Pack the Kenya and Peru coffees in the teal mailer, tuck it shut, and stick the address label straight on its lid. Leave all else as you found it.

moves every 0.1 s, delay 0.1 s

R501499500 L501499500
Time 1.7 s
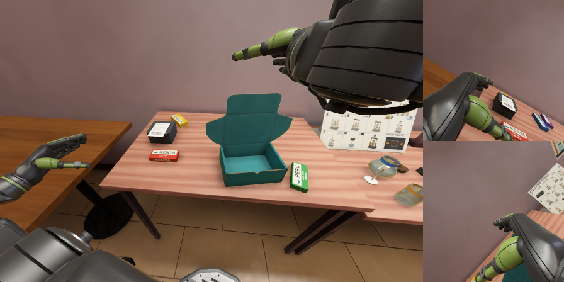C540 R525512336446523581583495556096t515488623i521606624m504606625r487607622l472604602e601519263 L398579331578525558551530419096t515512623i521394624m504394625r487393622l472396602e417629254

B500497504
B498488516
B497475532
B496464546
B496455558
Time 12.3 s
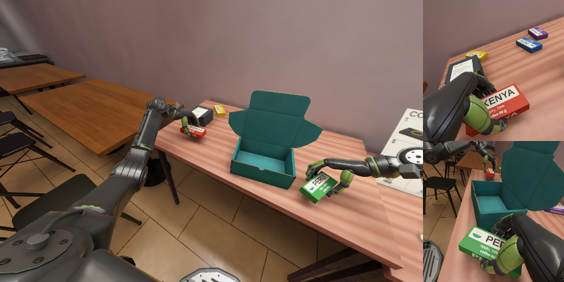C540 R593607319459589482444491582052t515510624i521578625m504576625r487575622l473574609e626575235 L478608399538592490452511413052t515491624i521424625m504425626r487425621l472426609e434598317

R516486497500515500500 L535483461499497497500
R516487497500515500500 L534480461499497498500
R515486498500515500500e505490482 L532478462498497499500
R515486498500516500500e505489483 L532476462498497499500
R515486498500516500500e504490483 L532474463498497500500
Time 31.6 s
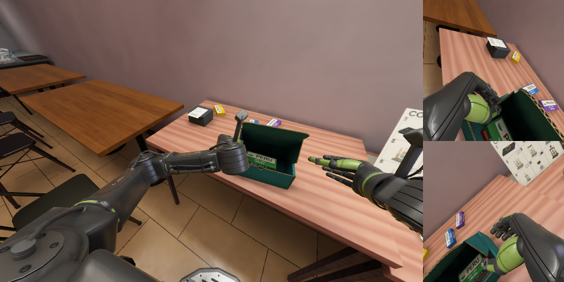C540 R581577320458546578590529531052t515513625i521580625m504580626r487581622l472582609e629574226 L525588353565549558574479436001t516462624i521446625m504447626r487450622l472450610e447592323

R502480503498483495500
R500480504497483495500
R498479506497483495500
R495480507498483495500
R491479510498483495500
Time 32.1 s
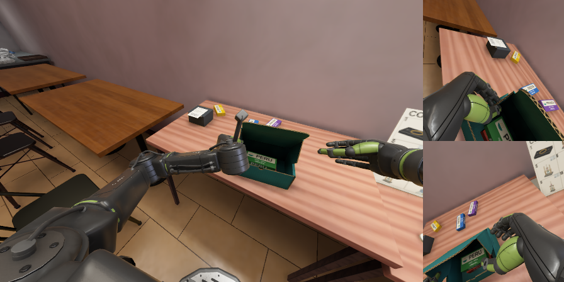C540 R581566322439555557577524560052t515513625i521580625m504580625r488581622l472583609e630567223 L525588353565549558574479436001t516462624i521446625m504447626r487450622l472450610e447592323

R487478512498483494500e497490524
R483477514498483494500
R480477517498483494500
R477479519498483494500
R474480521499483494500
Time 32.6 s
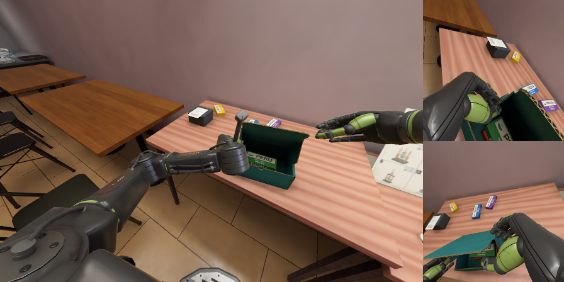C540 R574556328431563535558520579052t515513625i521580625m504580625r488581622l472583609e628562236 L525589353565549558574479436001t516462624i521446625m504447626r487450622l472450610e447592323

R472484523499483494500
R472489524498484494500
R471494525498484494500
R470499526498484494500
R468504528498483494500
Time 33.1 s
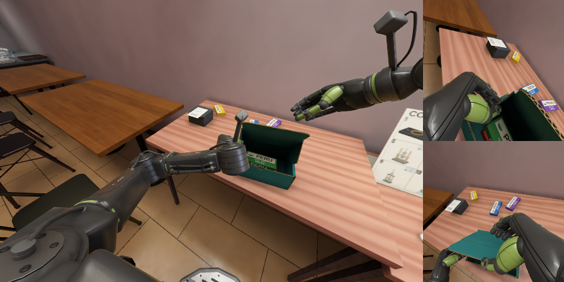C540 R560550339431571510533519593052t515513625i521580625m504580625r488581622l472583609e617556258 L525589353565549558574479436001t516463624i521446625m504447626r487450622l472450610e447592323

R467509528498484494500
R467512529498484494500
R467514528498484494500
R469515521499486494500e467491522
R473517513499489495500e475492515
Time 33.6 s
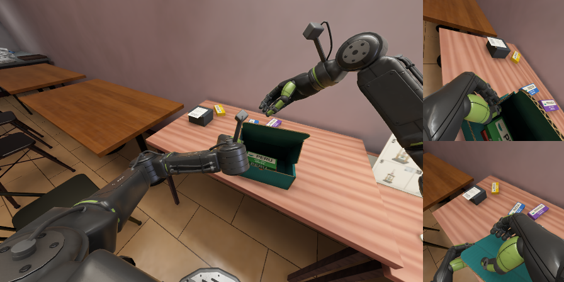C540 R543555354440579485504522597052t515513625i521580625m504580625r488581622l472583609e598552277 L525589353565549558574479436001t516463624i521446625m504447626r487450622l472450610e447592323

R484514501500494497500
R493510493
R499505493
hold
hold
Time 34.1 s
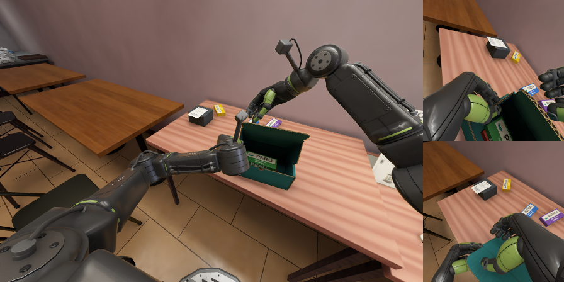C540 R535563355446581478495522597052t515513625i521580625m504580625r488581622l472583609e593552280 L525589353565549558574479436001t516463624i521446625m504447626r487450622l472450610e447592323

hold
R499501495500501500500 L499499499t501494498i500502499m500502499r501502499
R498503492 L499498498t500499500i500499500m500501500r500501500
R498504491500502500500 L497498497t500502500i500498500m500498500r500498500l500498500
R498504491 L495497496t500504500i500495500m500495500r500496500l500495500
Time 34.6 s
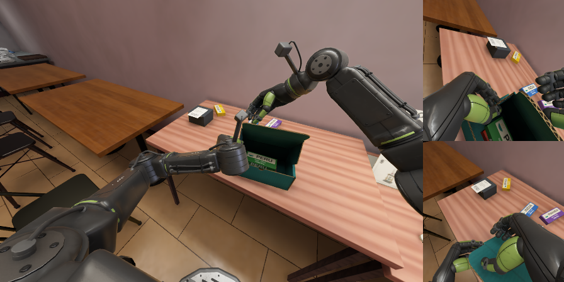C540 R534564353446581479496522597052t515514625i521580625m504580625r488581622l472583609e594553279 L525589353565549558574479436003t515464625i521446625m504446626r487449622l472450610e447592322

L489493490501502499500t500510499i500489500m500487499r499482501l500487500
L484490486502505498500t500517499i500485500m500484499r500482499l499481500
Rt499499499 L484496493503510496500m500488500r501489499l500486500
L488505503505514495500t500505500r501494499l501492500
L490509508506515495500t500499500l501494500e447500486
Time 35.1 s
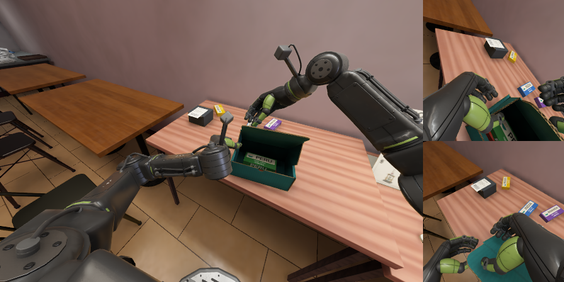C540 R534565352445581480497523597051t515514624i521580625m504580625r488581622l472583609e596554278 L519587349573544552565478428036t515481624i521430625m504430625r488431622l472431610e438593321

L491509508506516495500t500497501e448495484
R500499498 L492509507505516495500e451494481
L492510507505516495500e455493479
Rt500499501 L493513507505515495500t499496500e463491480
L495515505505513496500t500499500
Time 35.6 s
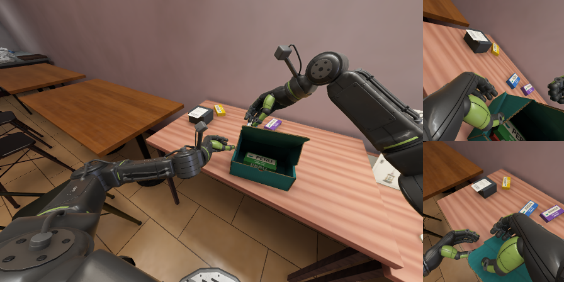C540 R534565352445581480497523597052t515513624i521580625m504580625r488581622l472583609e596554278 L515592353589533532540481410034t515478625i521429625m504429625r488428622l473426610e412591312

L499516501503508497500
L503515497
L504509497501501500500
L502502498
L500499499500500500500
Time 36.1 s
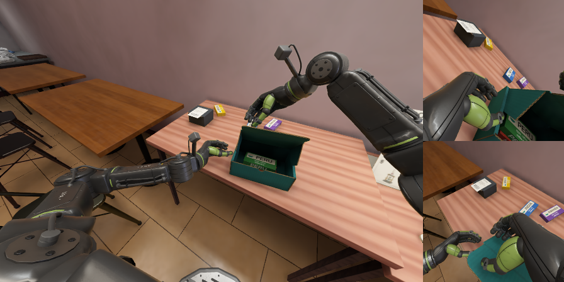C540 R534565352445581480497523597052t515513625i521580625m504580625r488581622l472583609e596554278 L515599353593528524529484406033t515477625i521429625m504429625r488428622l473426610e404592306

L500499499
hold
hold
hold
R501500499
hold
Rt500500499
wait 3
L507500493500499500500
Rt499500501 L512501489500498500500
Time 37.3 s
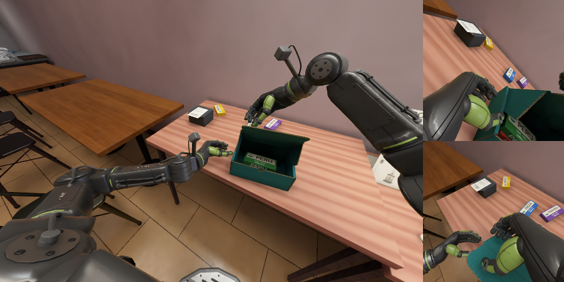C540 R534565352445581480497523597052t515513624i521580625m504580625r488581622l472583609e596554278 L515599353593528524529484406033t515477625i521429625m504429625r488428622l473426610e404592306

L513502492
R500501496501500500500 L511504497
R495511483505500498500 L506509500
R490522472511499496500 L502513501
R492520475515499495500t499499500 L501509500
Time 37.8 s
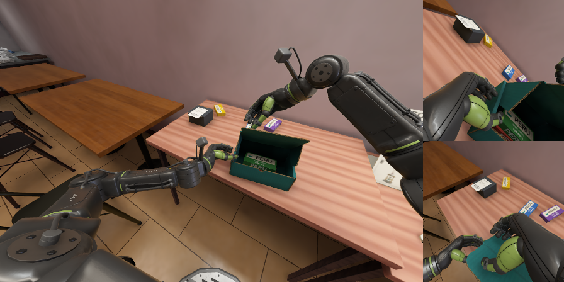C540 R533567349447583482498520598051t515514625i521580625m504580625r488581622l472583609e599556276 L520602351592528526531484406033t515477625i521429625m504429625r488428622l473426610e410597307

R496513486516500494500
R498511493516500493500 L500502500t496498499
R498513496517500493500t498497500 Lt496497499
R499514498518500494500
R500514500518500494500t496500500 Lt495496499
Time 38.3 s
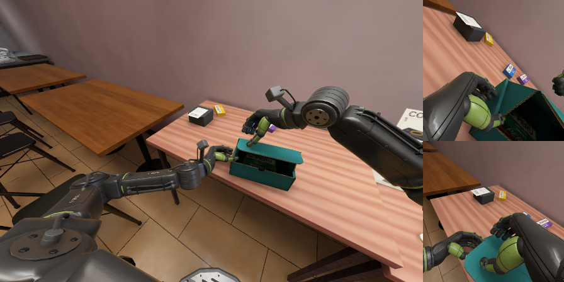C540 R531575343457590508498490599053t517512625i521580625m504580625r488581622l472583609e607563270 L521604352593528525531483406036t518480625i521429625m504429625r488428622l473426610e410599307

R501512502518500493500e508512490
R502511503518500493500t495503499 Lt494496499
R503511505515500494500 Lt494496499
R503512508511500496500 Lt493497499
R506511512503500499500t495502500
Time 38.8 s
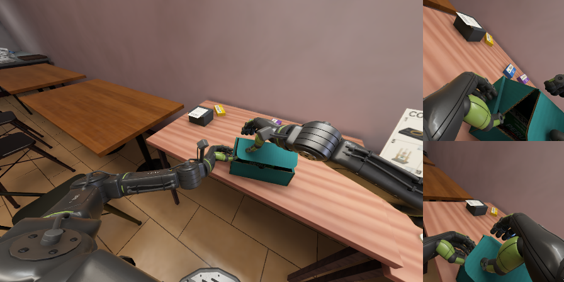C540 R531580345466587535494460592053t516512624i521580625m504580625r488581622l472583609e611570265 L521604352592528526531483406034t518478624i521429625m504429625r488428622l473426610e411598307

R507508513497501501500 Lt492497499
R503495504501501499500
R499481495506500497500t495503500 L499501499i501500501
R500474497499500500500 L498494498t491498500e499503497
R503474504489501504500t497503500 L497487497t491498499
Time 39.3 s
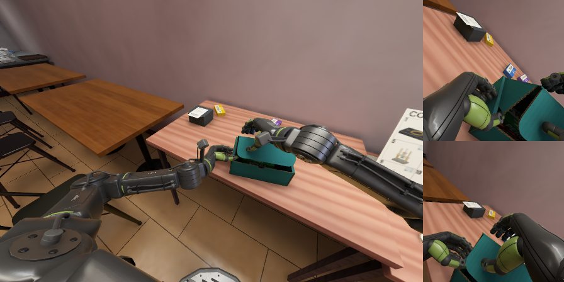C540 R532580347468586540493456589053t514513624i521580625m504580625r488581622l472583609e611571265 L521604352592528526531483407033t517477624i521428625m504429625r488428622l473426610e411598307

R503482505490500503500 L491488497
L485492499t499500500
R500498499500500500500t500500499 L485496505t504502501
Rt501499500 L491497513t505502501i499500499
L502498522t505502500
